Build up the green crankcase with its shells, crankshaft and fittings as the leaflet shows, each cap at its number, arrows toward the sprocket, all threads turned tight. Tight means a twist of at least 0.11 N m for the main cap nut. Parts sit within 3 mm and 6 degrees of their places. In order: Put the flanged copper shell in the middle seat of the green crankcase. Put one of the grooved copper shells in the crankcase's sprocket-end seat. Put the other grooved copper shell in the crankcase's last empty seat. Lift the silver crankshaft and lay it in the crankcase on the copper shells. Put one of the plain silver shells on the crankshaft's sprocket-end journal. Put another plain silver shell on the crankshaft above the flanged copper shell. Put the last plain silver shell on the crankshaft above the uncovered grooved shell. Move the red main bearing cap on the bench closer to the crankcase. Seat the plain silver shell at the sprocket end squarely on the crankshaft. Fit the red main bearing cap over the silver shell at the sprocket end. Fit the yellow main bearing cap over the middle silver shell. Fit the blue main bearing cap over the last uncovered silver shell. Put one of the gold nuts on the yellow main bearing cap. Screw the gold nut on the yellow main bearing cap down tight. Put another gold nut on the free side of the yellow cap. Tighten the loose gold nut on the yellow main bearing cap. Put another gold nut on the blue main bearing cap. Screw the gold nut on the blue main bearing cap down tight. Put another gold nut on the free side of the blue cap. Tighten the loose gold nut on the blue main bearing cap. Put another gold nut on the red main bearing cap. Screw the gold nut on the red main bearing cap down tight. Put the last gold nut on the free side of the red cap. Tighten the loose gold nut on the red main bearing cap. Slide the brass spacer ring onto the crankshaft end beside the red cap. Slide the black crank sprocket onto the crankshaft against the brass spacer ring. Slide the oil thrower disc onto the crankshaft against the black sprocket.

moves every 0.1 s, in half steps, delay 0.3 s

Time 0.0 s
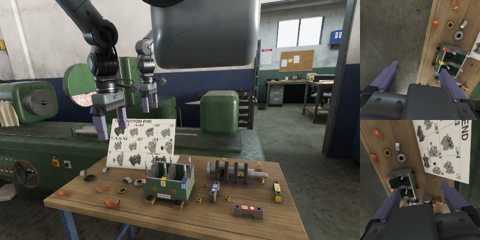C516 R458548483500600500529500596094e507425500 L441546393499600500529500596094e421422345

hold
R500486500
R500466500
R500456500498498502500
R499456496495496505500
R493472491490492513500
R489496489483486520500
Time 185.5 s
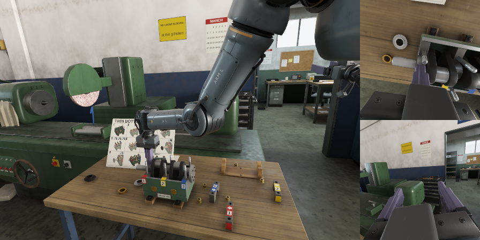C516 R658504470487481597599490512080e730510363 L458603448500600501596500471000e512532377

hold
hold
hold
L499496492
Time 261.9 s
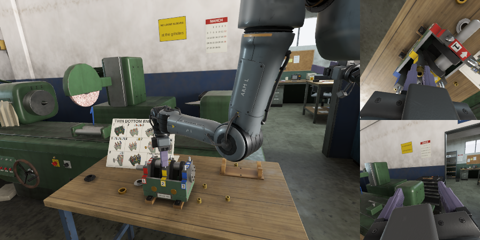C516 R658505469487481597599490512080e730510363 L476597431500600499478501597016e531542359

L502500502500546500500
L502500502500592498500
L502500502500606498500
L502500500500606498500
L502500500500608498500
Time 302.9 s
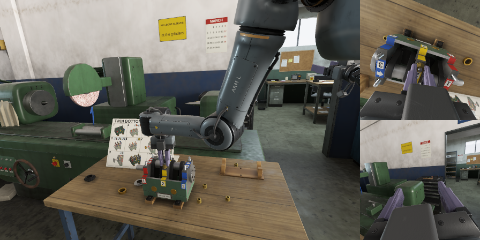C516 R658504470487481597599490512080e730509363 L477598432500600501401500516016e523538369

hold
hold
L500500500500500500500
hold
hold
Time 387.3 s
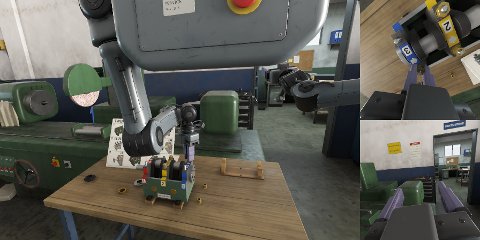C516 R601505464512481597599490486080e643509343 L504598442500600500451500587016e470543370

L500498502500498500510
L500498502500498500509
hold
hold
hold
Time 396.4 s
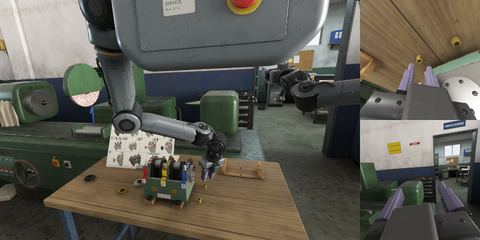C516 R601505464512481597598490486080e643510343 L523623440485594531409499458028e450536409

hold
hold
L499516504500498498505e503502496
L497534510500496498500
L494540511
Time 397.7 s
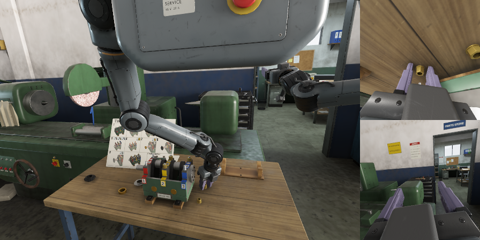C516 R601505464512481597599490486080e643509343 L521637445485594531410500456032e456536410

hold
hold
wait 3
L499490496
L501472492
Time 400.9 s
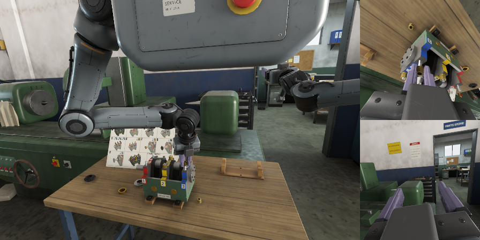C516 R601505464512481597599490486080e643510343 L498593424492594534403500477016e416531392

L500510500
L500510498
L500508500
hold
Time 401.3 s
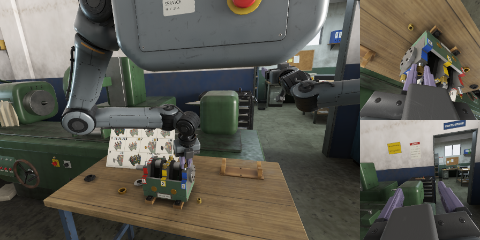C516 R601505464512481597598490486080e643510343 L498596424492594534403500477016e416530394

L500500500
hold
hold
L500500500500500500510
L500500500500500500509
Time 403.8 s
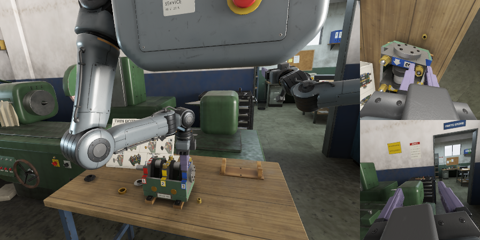C516 R601505464512481597599490486080e643509343 L498598424500600501488501401025e441539353

L500500500502424500500
L500500500502424500500
L500500500500422500500
L500500500500422500500
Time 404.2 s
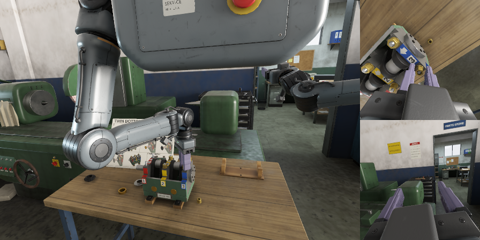C516 R601505464512481597599490486080e643509343 L498598424500600499546499411025e441539353

L502500500500422502500
L500500500500422502500
L500500500500422500500
L500500500500422500500
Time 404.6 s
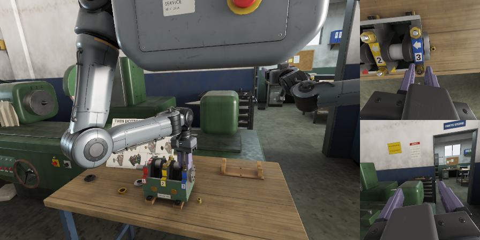C516 R601505464512481597599490486080e643509343 L498598424500600500591500459025e437539357

L500500500502422500500
L500498502502422500500
L500498500500422500500e495502526
L502500500500422500500
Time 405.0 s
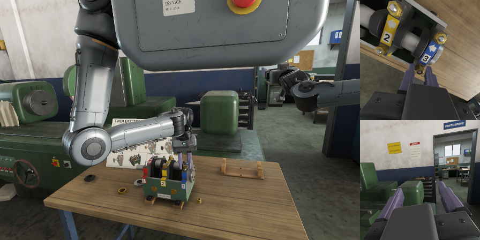C516 R601505464512481597598490486080e643510343 L498598424500600499598500519025e435540360

L500502500500422500500
L498500500500424500500
L500500500500434502500
L500500500500452502500
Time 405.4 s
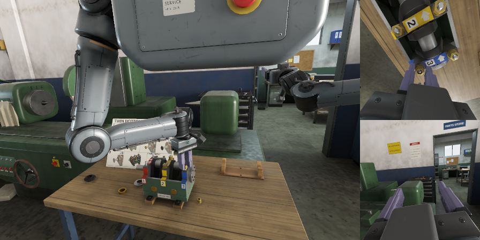C516 R601505464512481597598490486080e643509343 L498597424500600500570500572025e435540365

L500500500500470500500
hold
hold
hold
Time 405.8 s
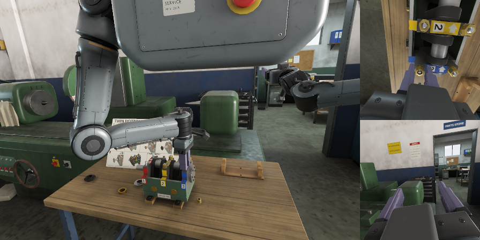C516 R601505464512481597598490486080e643509343 L498597424500600500532500595025e434540368

L500500502500500500475
hold
hold
hold
hold
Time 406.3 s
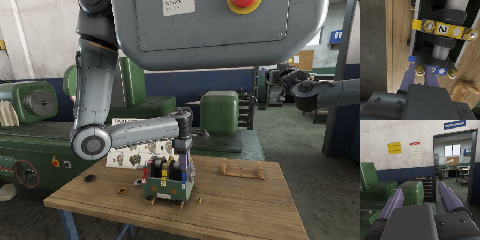C516 R601505464512481597599490486080e643509343 L498598424500600499529500596025e434540368

hold
L500500500500526500500
L500500498500572500500
L500500498500604500500
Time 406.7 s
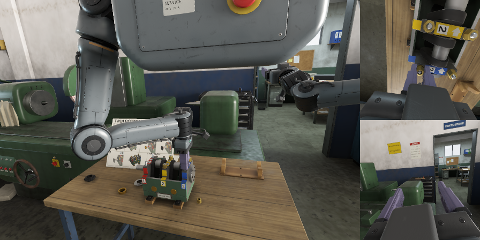C516 R601505464512481597599490486080e643509343 L498598424500600499529500596016e434540368

L498500498500612500500
L498500500500614500500
L498500500498614500500
L498500500498614500500
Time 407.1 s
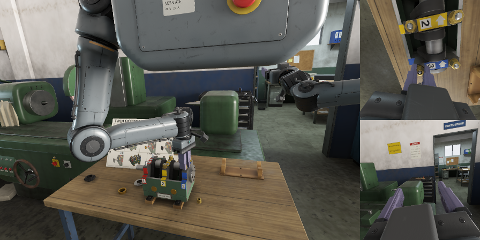C516 R601505464512481597599490486080e643509343 L498598424500600500570500572016e434540365

L498500500498612500500
L498500500498612500500
L498500500498614500500
L498500502498614500500
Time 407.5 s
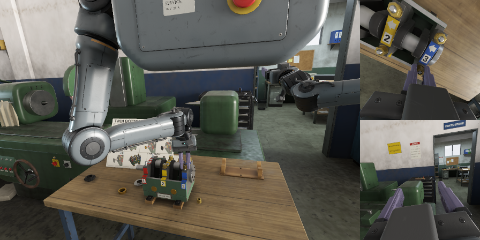C516 R601505464512481597599490486080e643509343 L498598424500600500600500492016e436539359

L498500502500612500500
L500500502500612500500
L500500502498612500500
L500500502500612500500
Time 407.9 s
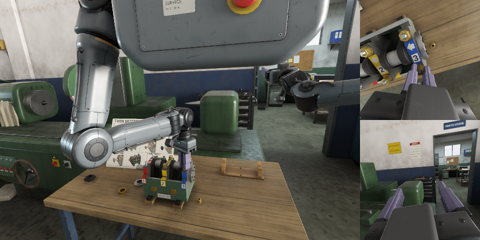C516 R601505464512481597598490486080e643509343 L498598424500600500558500419016e439539354

L500500502500614500500
L500500502500614500500
L502500502500612500500
L502500502500612502500
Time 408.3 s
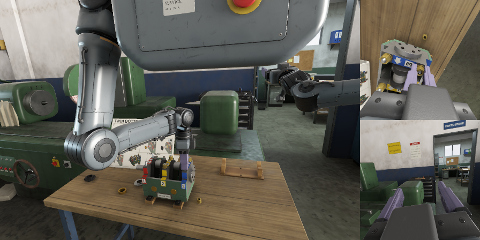C516 R601505464512481597598490486080e643509343 L498598424500600500465500406016e445539351

L502500502500614500500
L502500502498612500500
L502500500498612500500
L502500500500614500500
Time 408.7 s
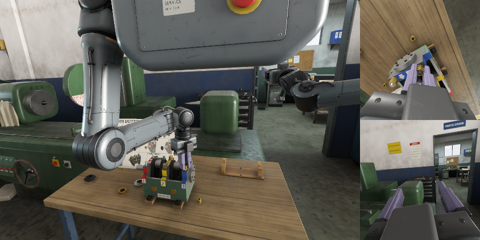C516 R601505464512481597599490486080e643509343 L498598424500600500406500467016e450540351

L502500500500614500500
L502500500500586500500
L502500500500540500500
hold
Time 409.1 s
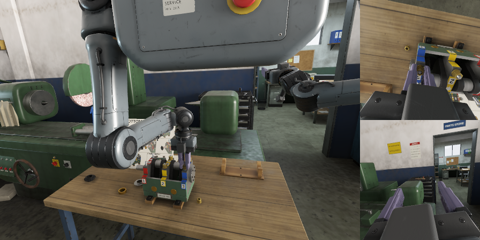C516 R601505464512481597598490486080e643509343 L498598424500600501409500541016e456540352

hold
L502500500500500500510
L502498500500500500509
hold
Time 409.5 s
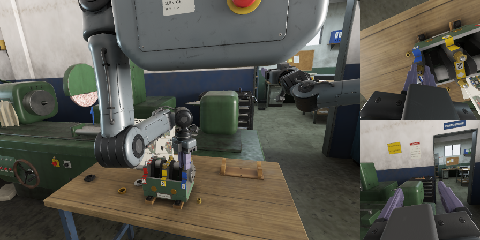C516 R601505464512481597599490486080e643509343 L498598424500600501432500573016e459541353

hold
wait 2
L498500500500492502500
L498498500500452500500
L500498500500408500500
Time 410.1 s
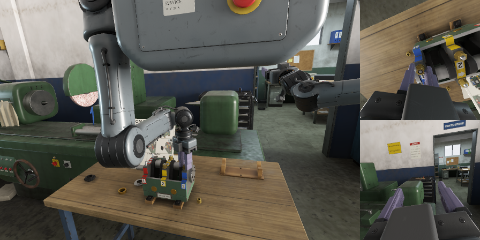C516 R601505464512481597598490486080e643509343 L499598424500600501432500573025e460541352

L500498500500390500500
L500500500502386500500
L500500500502386500500
L498500500500388500500
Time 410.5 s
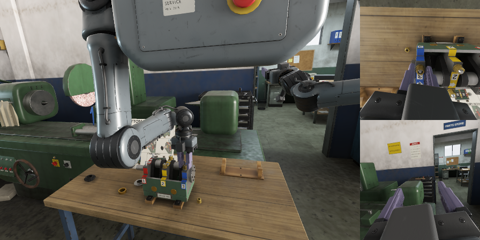C516 R601505464512481597599490486080e643509343 L498597424500600500403500524025e456540352

L500500500500388500500
L500500500502386500500
L500500500502386500500
L500500500502386500500
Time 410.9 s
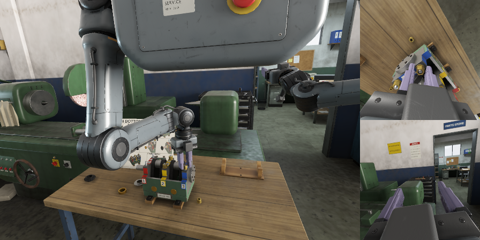C516 R601505464512481597599490486080e643509343 L498597424500600500419500441025e449540351

L500500500502388500500
L500500500502388500500
L500500500500388500500
L500500500500388498500
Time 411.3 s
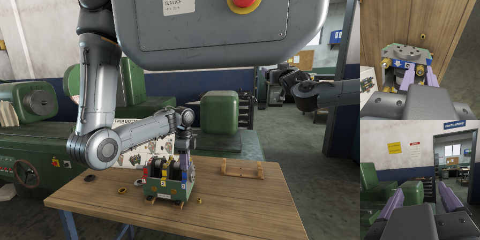C516 R601505464512481597599490486080e643509343 L498597424500600500494500400025e443539353

L500500500502386500500
L498500500502388500500
L500500500500388500500
L500500498500388500500
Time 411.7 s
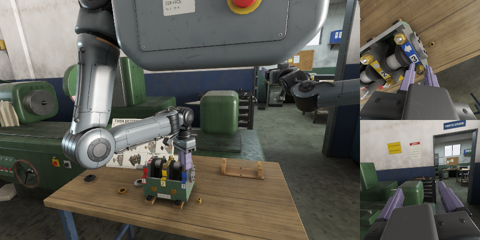C516 R601505464512481597599490486080e643509343 L498597424500600500573500431025e438539355

L500500500500388500500
L500500502502386500500e488504531
L500500500502386500500
L498500500500388500500
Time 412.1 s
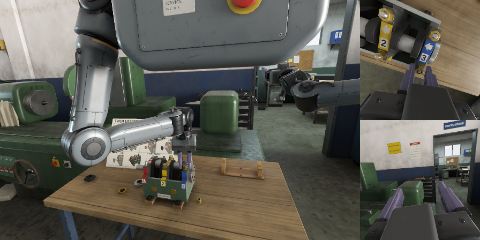C516 R601505464512481597598490486080e643509343 L498597424500600500600500500025e436539358

L500502500500388500500
L502504500502394500500
L500502500500434500500
hold
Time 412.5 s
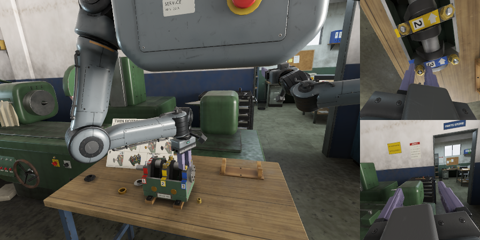C516 R601505464512481597599490486080e643510343 L498597424500600500556500583025e434540366

L500500500500498500500
hold
L500500500500502500475
hold
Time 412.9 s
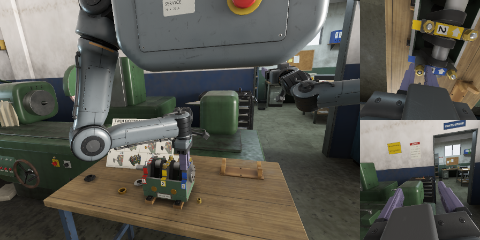C516 R601505464512481597599490486080e643510343 L498598424500600500529500596025e434540367

L500500500500500500500
hold
hold
hold
L500500500500508500500
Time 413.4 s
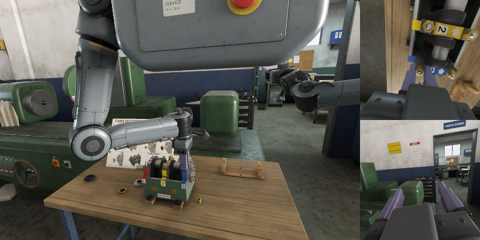C516 R601505464512481597599490486080e643510343 L498598424500600500529500596017e434540367

L500500500500548500500
L500500500500592500500
L500500500500610500500
L500500500498612500500
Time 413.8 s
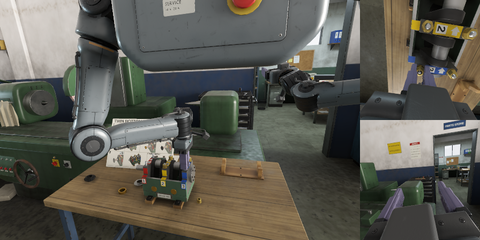C516 R601505464512481597599490486080e643510343 L498598424500600500536500593016e434540367

L500500500498612500500
L500500500500614500500
L500500500500614500500
L500500500498614502500
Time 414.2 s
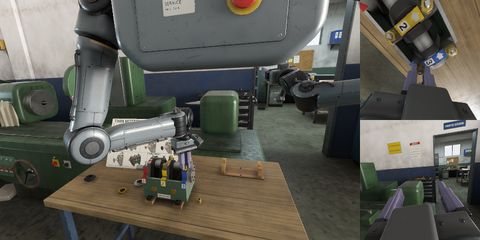C516 R601505464512481597599490486080e643510343 L498598424500600500593500536016e435540361

L500500500498614502500
L500500500498612500500
L500500500498612500500
L500500500500612500500
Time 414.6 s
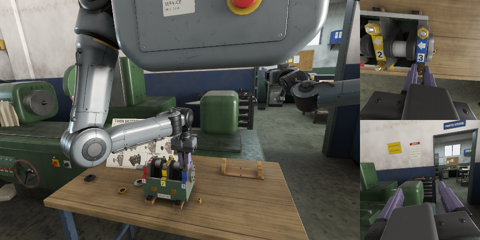C516 R601505464512481597599490486080e643510343 L498598424500600500581500442016e438539356

L500500500500614500500
L500500500498614502500
L500500500498612502500
L500500500498612500500
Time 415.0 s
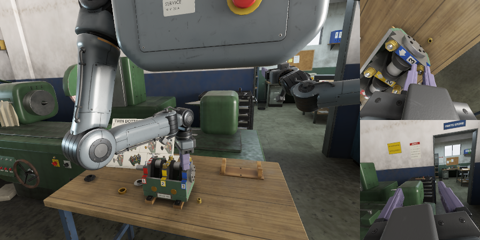C516 R601505464512481597599490486080e643510343 L498598424500600500508500400016e442539352

L500500500498614500500
L500500500498614500500
L500500500498612500500
L500500500498612500500
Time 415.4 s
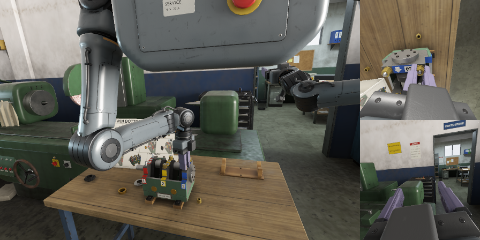C516 R601505464512481597599490486080e643510343 L498598424500600500437500422016e446540352

L500500500498612500500e526502503
L500500500498614502500
L500500500498614502500
L500500500498604500500
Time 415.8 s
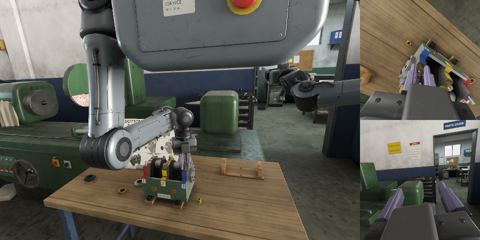C516 R601505464512481597598490486080e643509343 L498598424500600500400500509016e453540352

L500500500500564500500
L500500500500522500500
hold
hold
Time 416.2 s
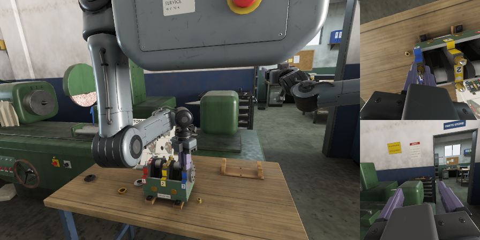C516 R601505464512481597598490486080e643509343 L498598424500600500429500570016e458540352

L500500500500500500510
L500500500500500500509
hold
hold
L500498500500492500500
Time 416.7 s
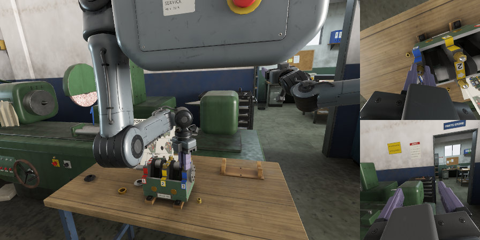C516 R601505464512481597599490486080e643509343 L498598424500600500432500573016e459541353

L500496500500452500500
L500496500500408500500
L500498500500390500500
L500500500502388500500
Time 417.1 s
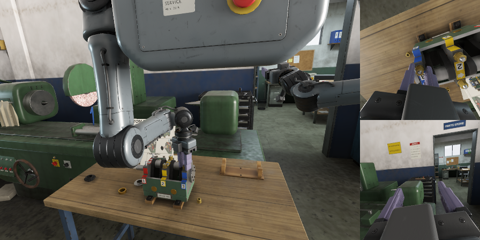C516 R601505464512481597599490486080e643509343 L498598424500600500430500572025e459540352

L500500498502386500500
L498500500500386500500
L500500500500388500500
L502500500502388500500
